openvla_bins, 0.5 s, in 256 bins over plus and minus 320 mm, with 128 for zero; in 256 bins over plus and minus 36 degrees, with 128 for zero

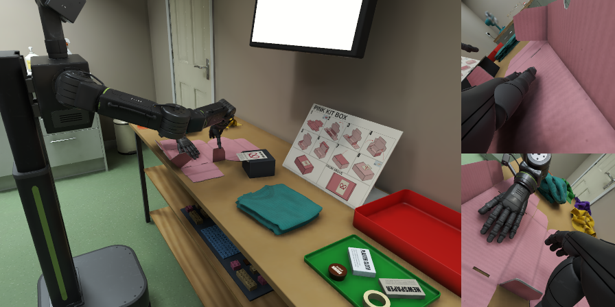R -66 -45 1430, 0 92 40, -32 -37 87, 81, tips 13 -27 93, 18 105 94, 4 104 96, -11 103 94, -24 94 81. L -219 30 1565, 12 96 24, -55 -14 83, 27, tips 47 -87 62, 23 -121 80, 4 -131 83, -15 -122 81, -34 -104 70. Base. Camera 1379, 0 -92 -40

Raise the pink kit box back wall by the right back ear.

128 131 129 126 122 129 255 128 131 130 128 121 131 128 121 130 128 121 130 128 123 131 128 128 128 128 128 128 35 128 128 128 128 129 129 128 128 128 128 128 128 128 128 128 128 128 128
